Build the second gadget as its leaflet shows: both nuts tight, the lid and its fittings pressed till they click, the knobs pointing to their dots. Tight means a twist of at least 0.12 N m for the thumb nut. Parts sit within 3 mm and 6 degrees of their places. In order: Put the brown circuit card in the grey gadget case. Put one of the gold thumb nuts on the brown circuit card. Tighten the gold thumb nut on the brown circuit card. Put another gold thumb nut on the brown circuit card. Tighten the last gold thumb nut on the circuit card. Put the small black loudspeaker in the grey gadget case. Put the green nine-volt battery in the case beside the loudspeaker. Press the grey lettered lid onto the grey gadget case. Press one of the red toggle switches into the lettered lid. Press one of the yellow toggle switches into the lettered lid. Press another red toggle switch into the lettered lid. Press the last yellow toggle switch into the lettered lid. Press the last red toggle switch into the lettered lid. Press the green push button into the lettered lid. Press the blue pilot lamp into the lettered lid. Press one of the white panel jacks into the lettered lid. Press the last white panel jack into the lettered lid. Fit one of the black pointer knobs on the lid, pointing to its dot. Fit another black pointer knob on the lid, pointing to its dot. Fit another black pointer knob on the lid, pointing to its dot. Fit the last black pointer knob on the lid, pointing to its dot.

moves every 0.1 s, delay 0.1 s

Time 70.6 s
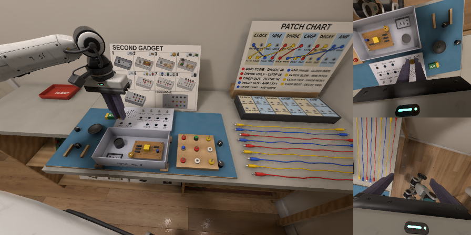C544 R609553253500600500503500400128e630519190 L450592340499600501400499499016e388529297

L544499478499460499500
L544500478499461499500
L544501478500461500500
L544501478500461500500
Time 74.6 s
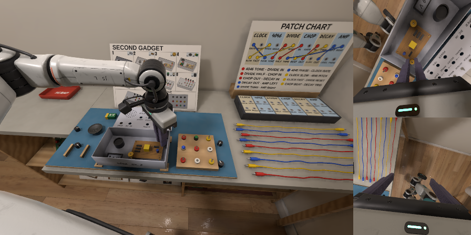C544 R609553253500600500503500400128e630519190 L486605322500600500448500585016e412531313

L500501500500556500500
L500501500500555500500
L500501500500555500500
L500501500500556500500e500500500
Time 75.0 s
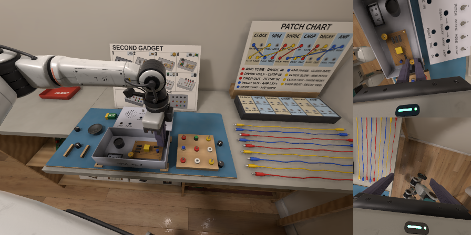C544 R609553253500600500503500400128e630520190 L486605322500600500538500592016e412532313

L500501500500556500500
L500501500500555500500
L500501500500555500500e500499500
L500501500500555500500
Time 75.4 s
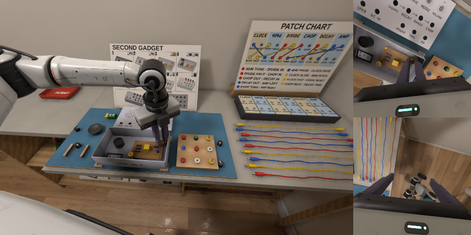C544 R609553253500600500503500400128e630519190 L486605322500600500594500534016e412532313

L500501500500555500500
L500501500500555500500
L500501500500555500500e500499500
L500501500500555500500
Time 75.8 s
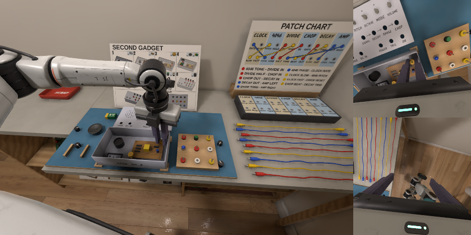C544 R609553253500600500503500400128e630519190 L486605322500600500588500453016e412532313

L500501500500555500500
L500501500500551500500
L500501500500532500500
hold
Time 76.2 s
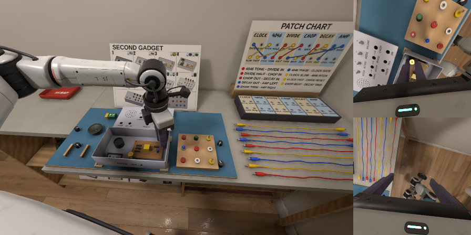C544 R609553253500600500503500400128e630519190 L486605322500600500531500405016e412532313

L500501500500502500500
hold
hold
L500501500500500500514
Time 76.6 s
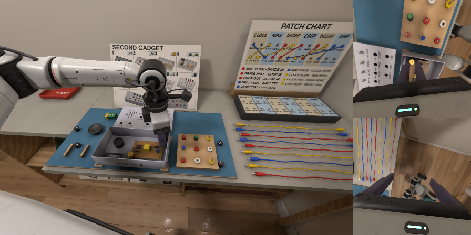C544 R609553253500600500503500400128e630519190 L486605322500600500526500404016e412533313

L500501500500500500506
hold
hold
hold
hold
